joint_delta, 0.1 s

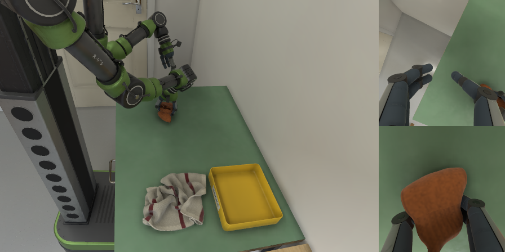R joints -50 24 56 31 -107 52, 345 177 867, -1 0 -100, 100 0 -1, 15, tips 0 -21 146, 12 12 147, -12 11 147. L joints 48 -14 121 42 -105 80, 346 402 982, 17 12 -98, 50 -86 -2, 36, tips 0 27 145, 12 -26 147, -12 -26 146. Torso joints 768. Base. Camera 334 -711 1664, 11 71 -70, 99 -3 12

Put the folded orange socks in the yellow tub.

R502482543504495514485t500502499i500494499m500494499 L500500500500500500501t500500500i500500500m500499500 B500500500
